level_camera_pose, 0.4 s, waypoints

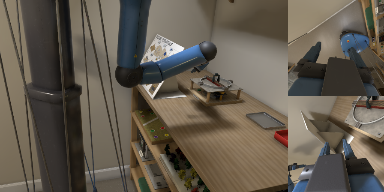R 228 313 1120, -9 51 86, 74 61 -28, 44. L -478 393 1318, 0 100 0, 92 0 -40, 94. Base. Camera 1367, 1 39 92, 100 -4 0
R557578530491551586574561472044 L380598580500600500592500460094 B500500500

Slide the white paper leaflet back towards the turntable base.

R550576536477532592581558500044
